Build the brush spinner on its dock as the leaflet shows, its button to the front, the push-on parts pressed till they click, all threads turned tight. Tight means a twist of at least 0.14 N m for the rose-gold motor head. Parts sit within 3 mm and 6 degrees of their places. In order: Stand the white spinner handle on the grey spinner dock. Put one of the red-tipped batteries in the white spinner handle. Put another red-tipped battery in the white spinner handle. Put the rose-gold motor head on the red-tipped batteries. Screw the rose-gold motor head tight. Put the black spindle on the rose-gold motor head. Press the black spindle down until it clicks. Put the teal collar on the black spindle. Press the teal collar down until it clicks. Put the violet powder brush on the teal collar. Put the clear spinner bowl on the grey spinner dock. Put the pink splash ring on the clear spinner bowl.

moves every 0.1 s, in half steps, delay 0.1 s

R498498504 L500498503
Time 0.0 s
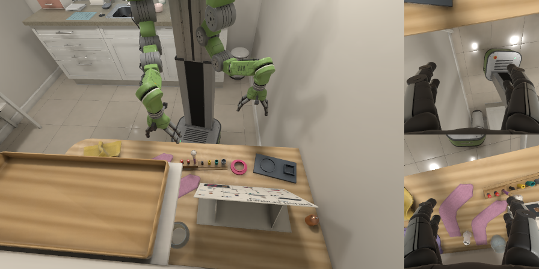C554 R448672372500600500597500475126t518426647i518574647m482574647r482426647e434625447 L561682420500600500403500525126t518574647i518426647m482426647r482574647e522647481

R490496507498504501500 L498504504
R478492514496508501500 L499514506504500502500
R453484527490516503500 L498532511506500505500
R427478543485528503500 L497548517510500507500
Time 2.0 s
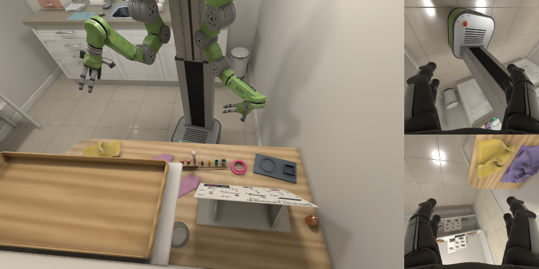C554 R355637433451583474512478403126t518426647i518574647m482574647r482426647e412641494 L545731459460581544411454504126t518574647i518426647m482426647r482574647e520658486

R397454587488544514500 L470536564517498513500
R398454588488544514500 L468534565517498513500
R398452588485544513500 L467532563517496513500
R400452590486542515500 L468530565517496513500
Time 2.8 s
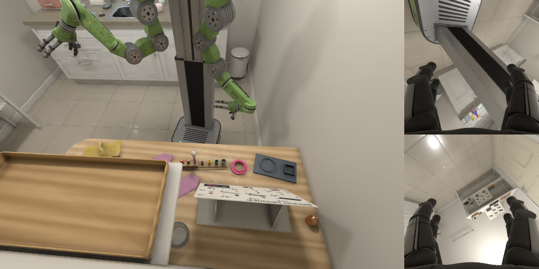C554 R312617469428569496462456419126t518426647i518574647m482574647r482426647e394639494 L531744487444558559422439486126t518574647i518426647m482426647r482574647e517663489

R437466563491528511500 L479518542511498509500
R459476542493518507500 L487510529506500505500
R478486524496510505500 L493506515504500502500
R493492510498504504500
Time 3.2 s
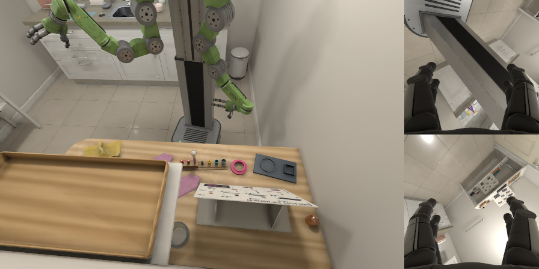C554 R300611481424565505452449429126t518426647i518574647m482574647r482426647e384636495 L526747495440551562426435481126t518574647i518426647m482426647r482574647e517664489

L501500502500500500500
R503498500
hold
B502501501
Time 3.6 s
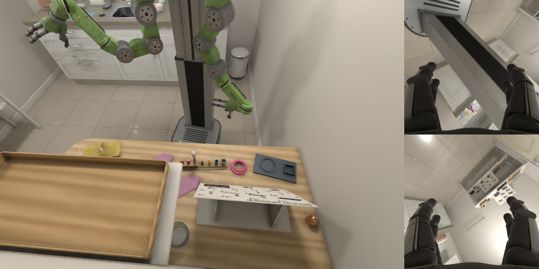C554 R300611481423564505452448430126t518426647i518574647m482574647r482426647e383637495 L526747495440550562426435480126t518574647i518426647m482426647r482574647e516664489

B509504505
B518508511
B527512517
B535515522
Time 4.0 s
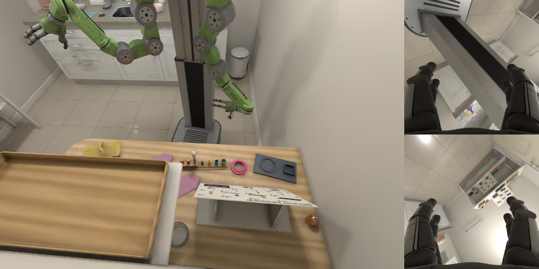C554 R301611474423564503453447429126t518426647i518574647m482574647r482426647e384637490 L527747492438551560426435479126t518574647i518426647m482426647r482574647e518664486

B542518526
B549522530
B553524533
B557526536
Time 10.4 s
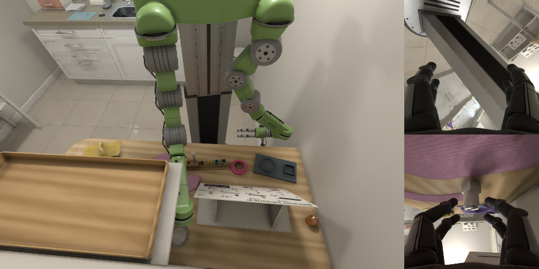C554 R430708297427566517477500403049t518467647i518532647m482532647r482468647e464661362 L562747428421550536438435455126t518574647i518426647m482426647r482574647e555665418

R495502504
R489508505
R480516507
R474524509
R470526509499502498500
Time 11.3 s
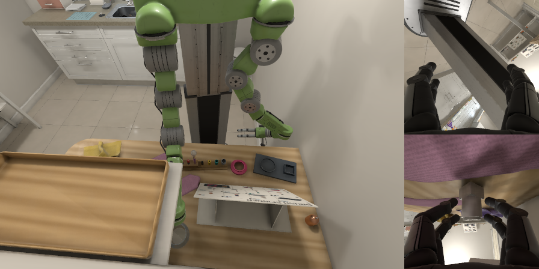C554 R422715299427566518476500403049t518467647i518532647m482532647r482468647e462663364 L562747428421550536438435455126t518574647i518426647m482426647r482574647e555665418

R498500504
hold
hold
Rt500503500i500497500m500497500r500503500
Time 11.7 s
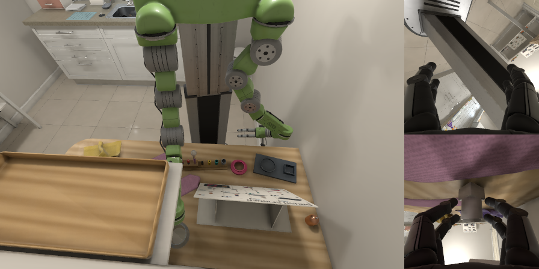C554 R421715299427566518476500403049t518467647i518532647m482532647r482468647e461663364 L562747428421550536438435455126t518574647i518426647m482426647r482574647e555665418

Rt500508500i500491500m500491500r500509500
Rt500512500i500488500m500488500r500512500
Rt500512500i500488500m500488500r500512500
Rt500504499i500494498m500494498r500506498
R498500501t500509496i500485494m500486494r500514494
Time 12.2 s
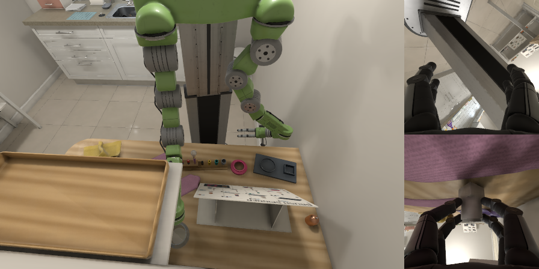C554 R421715299427566518476500403032t518476647i518525647m482524647r482476647e461663364 L562747428421550536438435455126t518574647i518426647m482426647r482574647e555665418

Rt500515493i500476490m500477490r500523490
Rt500516494i500476490m500477491
R500500503
hold
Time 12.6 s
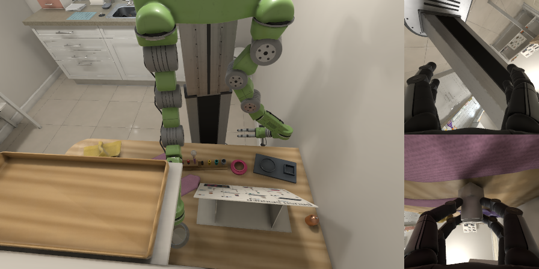C554 R421715299427566518476500403029t519477646i518523646m482522646r482479645e461663364 L562747428421550536438435455126t518574647i518426647m482426647r482574647e555665418

hold
R500496503
R501488502
R509478499
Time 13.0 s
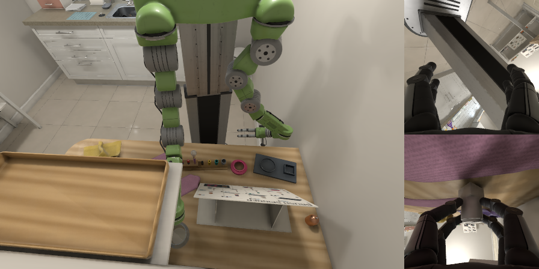C554 R421715299427566518476500403028t519478646i518522645m482522646r482479645e461663364 L562747428421550536438435455126t518574647i518426647m482426647r482574647e555665418

R514472499503496500500
R510472507510488503500
R500480517519478506500
R488484531532462507500
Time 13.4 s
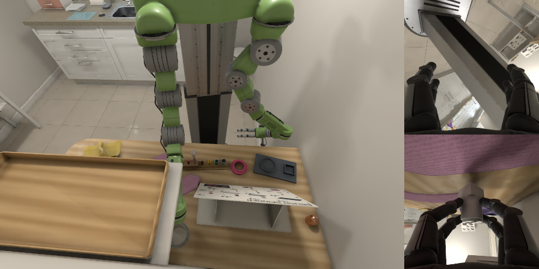C554 R423710299426565517480503402027t519478646i518522645m482521646r482479645e462663366 L562747427421550536438435455126t518574647i518426647m482426647r482574647e555665418

R477486544542450507500
R482482550547442510500
R495474551551438515500
R517464547554440520500
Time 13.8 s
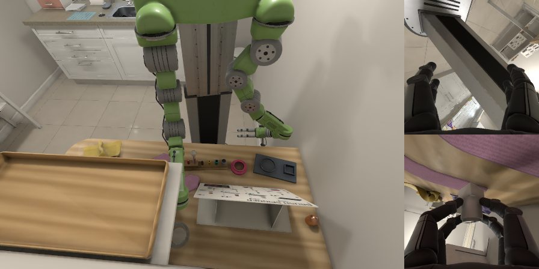C554 R420707307419558507513530405027t519478646i518522645m482521646r482479645e461667379 L562747427421550536438435455126t518574647i518426647m482426647r482574647e555665418

R535458541555444525500e500496572 Le500502500
R550456535551450530500
R558456529549454534500
R565458525546458536500
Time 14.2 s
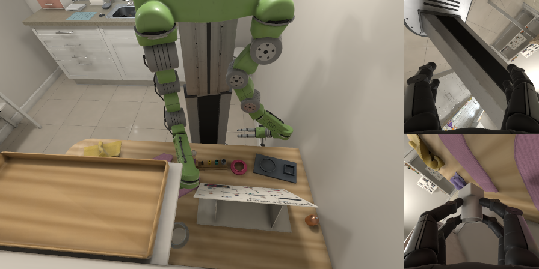C554 R426698315410543490539566435027t519478646i518522645m482521645r482479645e461668395 L562747428421550536438435455126t518574647i518426647m482426647r482574647e555665418

R567458521543462538500
R570462521540464542500
R570464518539466543500
R572466517537468547500
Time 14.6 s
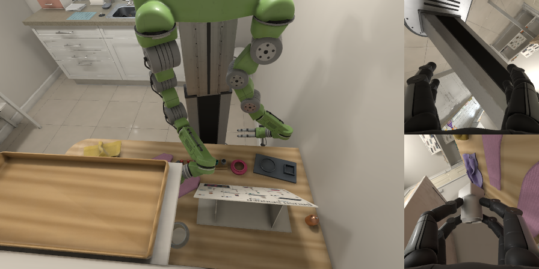C554 R440689320406523473530591471027t519478646i518522645m482521645r482479645e460667402 L562747428421550536438435455126t518574647i518426647m482426647r482574647e555665418

R572468517536470553500i500479492
R573472516535472559500
R575476515533472563500
R575478515531474567500
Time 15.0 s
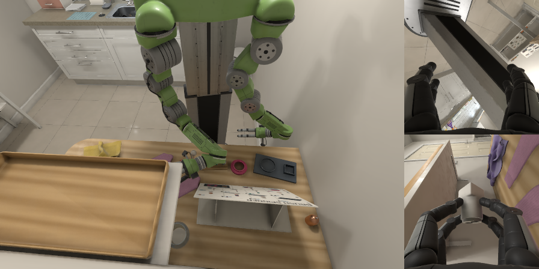C554 R455681323411497455497600501027t519478646i518522645m482521645r482479645e459666405 L562747428421550536438435455126t518574647i518426647m482426647r482574647e555665418

R573480516528476569500
R575482515526476573500
R575484515524478574500
R575486515521482576500
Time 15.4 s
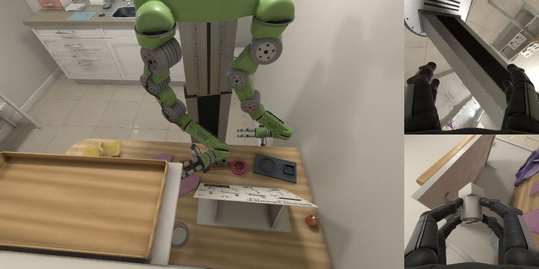C554 R472676325430468436448584516027t519478646i518522645m482521645r482479645e458666406 L562747428421550536438435455126t518574647i518426647m482426647r482574647e555665418

R575488515516484577500
R577492514513486579500
R578494513510488579500
R578496513506490580500
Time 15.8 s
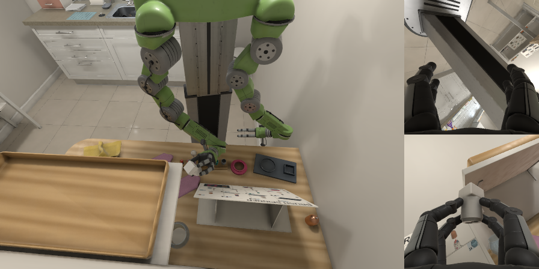C554 R489672328462446425410541516027t519478646i518522645m482521645r482479645e455667408 L562747428421550536438435455126t518574647i518426647m482426647r482574647e555665418

R577498511503492579500
R576502509499492580500
R570504508497494574500
R544504506498496548500
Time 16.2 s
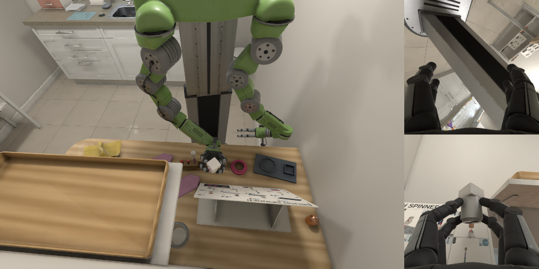C554 R506672331501437422402485511027t519478646i518522645m482521645r482479645e451666409 L562747428421550536438435455126t518574647i518426647m482426647r482574647e555665418

R517502503
hold
hold
hold
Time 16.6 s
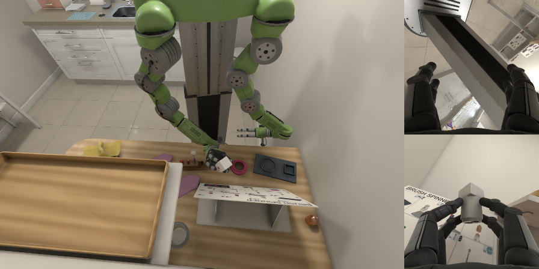C554 R513672332515438423407465510027t519478646i518522645m482521645r482479645e449666411 L562747428421550536438435455126t518574647i518426647m482426647r482574647e555665418

hold
R499500498
hold
hold
R500500500
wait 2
R530502503495498531500
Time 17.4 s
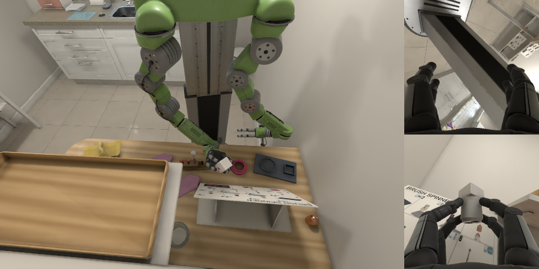C554 R513672331515438423407465510027t519478646i518522645m482521645r482479645e450666411 L562747428421550536438435455126t518574647i518426647m482426647r482574647e555665418

R562506507489498563500t499515494i501479492m501480492r501520492
R576512509485498575500
R577514508482498575500
R577516508481496573500i501479492m501480492r501520493
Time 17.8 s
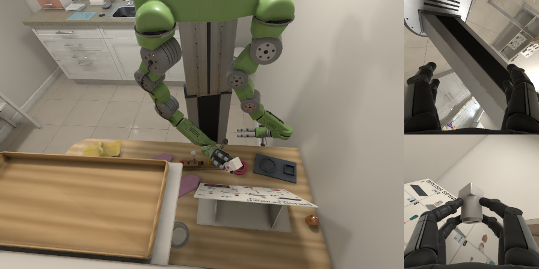C554 R524674332537442427424436513027t519478646i518521645m482521645r482479645e449665412 L562747428421550536438435455126t518574647i518426647m482426647r482574647e555665418

R576516506478496572500
R578518505477496574500
R580518504476496572500
R577518504476498572500
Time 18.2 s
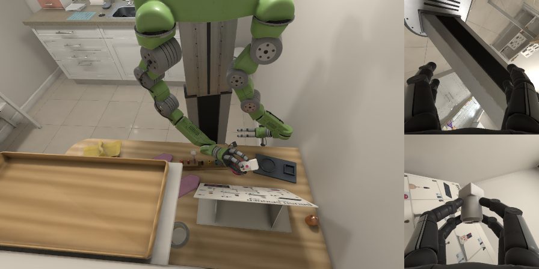C554 R541678334565458436465410524027t518478646i518521645m482521645r482479645e449662413 L562747428421550536438435455126t518574647i518426647m482426647r482574647e555665418

R576518502476498572500
R576518502477498574500
R576516502477496574500
R576516506476490576500
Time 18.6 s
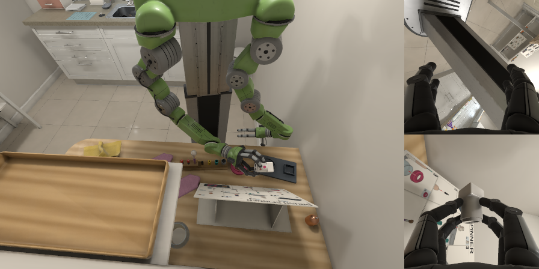C554 R557683334580485442512410541027t518478646i518521645m482521645r482479645e451659411 L562747428421550536438435455126t518574647i518426647m482426647r482574647e555665418

R573514509476486576500
R560510508479486567500
R548508512484484553500
R542508514487482547500
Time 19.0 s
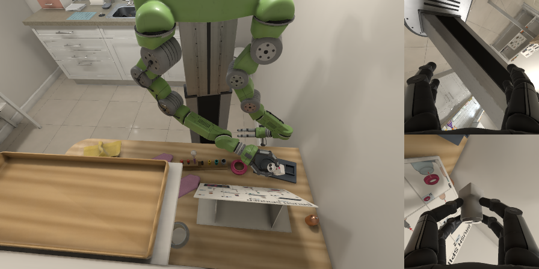C554 R572687335584518448550435557027t518478646i518521645m482521645r482479645e457654407 L562747428421550536438435455126t518574647i518426647m482426647r482574647e555665418

R546508516484476553500
R553508516480470564500
R558510515478458565500
R556514516479448562500
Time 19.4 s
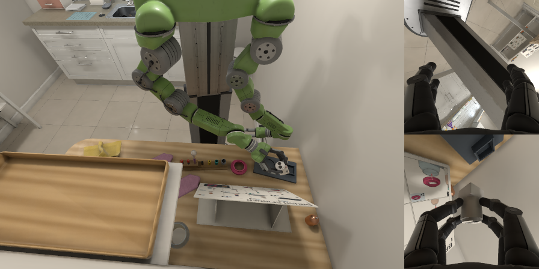C554 R582690339579545458559466573027t518478646i518521645m482521645r482479645e466648401 L562747428421550536438435455126t518574647i518426647m482426647r482574647e555665418

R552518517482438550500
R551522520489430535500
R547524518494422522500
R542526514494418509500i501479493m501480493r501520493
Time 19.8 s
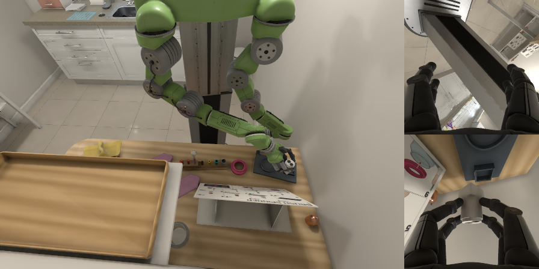C554 R594695343571568482529495596027t518478646i518521645m482521645r482479645e483643392 L562747428421550536438435455126t518574647i518426647m482426647r482574647e555665418

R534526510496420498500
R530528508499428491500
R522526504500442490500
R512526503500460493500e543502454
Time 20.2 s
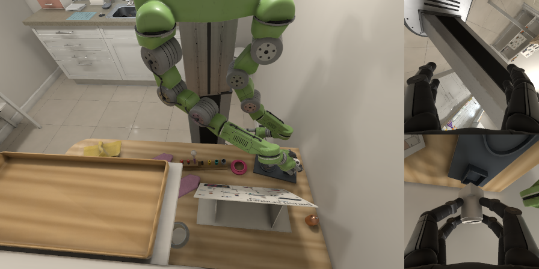C554 R603700347569569521473498596027t518478646i518521646m482521645r482479645e498642378 L562747428421550536438435455126t518574647i518426647m482426647r482574647e555665418

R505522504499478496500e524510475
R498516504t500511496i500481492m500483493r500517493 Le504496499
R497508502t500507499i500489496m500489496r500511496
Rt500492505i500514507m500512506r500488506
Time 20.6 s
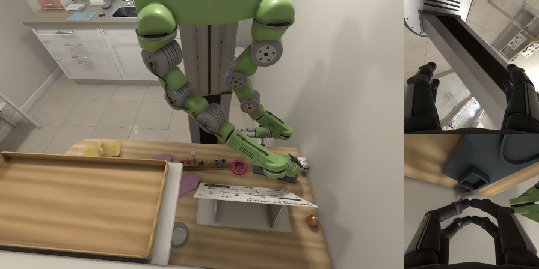C554 R605705347566566534454500589000t518491641i518504640m482506640r482494640e504642371 L562747427421550536438435455126t518574647i518426647m482426647r482574647e555665418

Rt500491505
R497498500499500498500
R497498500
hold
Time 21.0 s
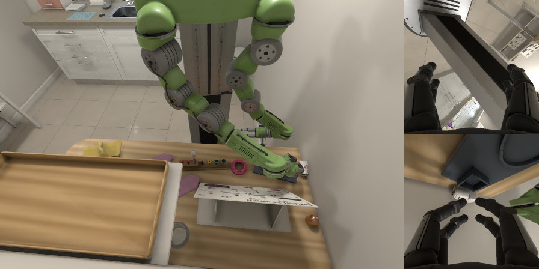C554 R605706348567566534454500589017t518483646i518516646m482516646r482484646e504642371 L562747428421550536438435455126t518574647i518426647m482426647r482574647e555664418

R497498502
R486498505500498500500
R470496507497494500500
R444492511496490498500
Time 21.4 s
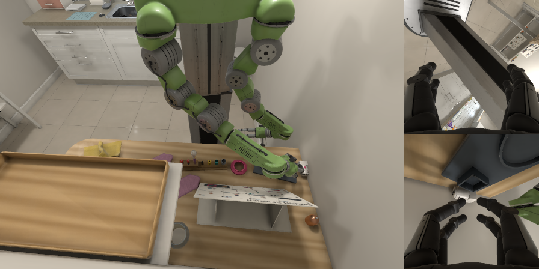C554 R604706348566566534454500589019t518482646i518518647m482518646r482482646e503642371 L562747428421550536438435455126t518574647i518426647m482426647r482574647e555664418

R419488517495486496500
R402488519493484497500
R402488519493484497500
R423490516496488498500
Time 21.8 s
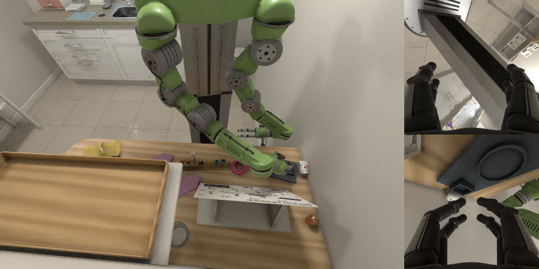C554 R589704350565567537447505584019t518482646i518518647m482518646r482482646e491647377 L562747428421550536438435455126t518574647i518426647m482426647r482574647e555664418

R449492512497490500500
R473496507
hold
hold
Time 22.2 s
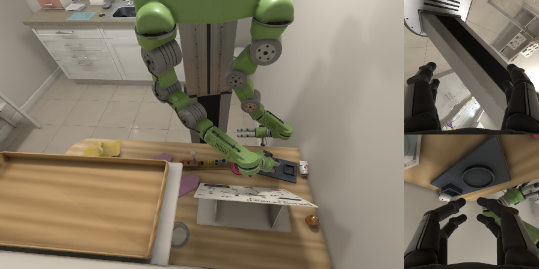C554 R577702352563567539441508580019t518482646i518518647m482518646r482482646e483649381 L562747428421550536438435455126t518574647i518426647m482426647r482574647e556664418

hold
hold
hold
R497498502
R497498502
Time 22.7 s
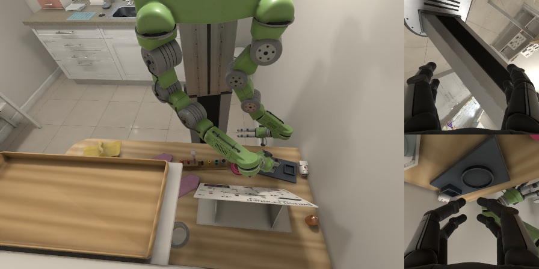C554 R577702352562567540441507580019t518482646i518518647m482518646r482482646e483649381 L562747428421550536438435455126t518574647i518426647m482426647r482574647e556664418

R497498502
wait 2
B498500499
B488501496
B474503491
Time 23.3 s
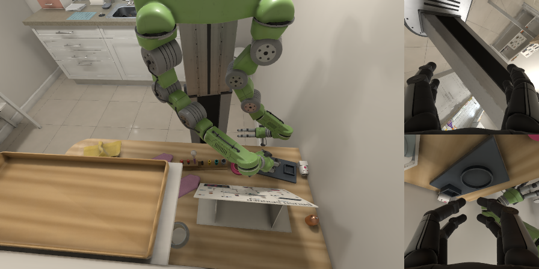C554 R576702353562567540441507580019t518482646i518518647m482518646r482482646e483649381 L562747428421550536438435455126t518574647i518426647m482426647r482574647e556664418

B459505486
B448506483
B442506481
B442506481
